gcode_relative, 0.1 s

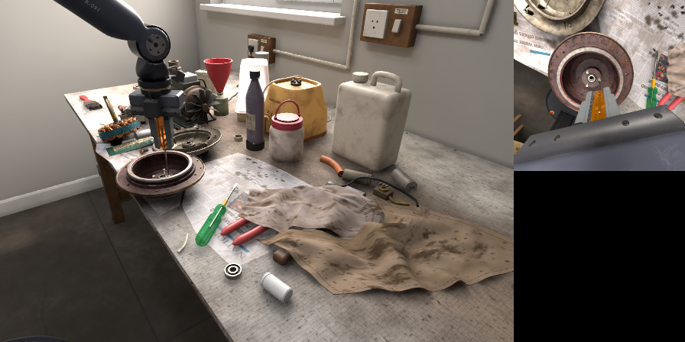R 583 10 133, 0 0 -100, 75 -67 0, 19. Base. Camera 348 -702 461, 50 71 -49, 82 -58 0

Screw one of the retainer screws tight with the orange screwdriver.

G91 G1 X-0.8 Y0.4 Z0.1 A-0.1 B0.0 C12.8 S0.1
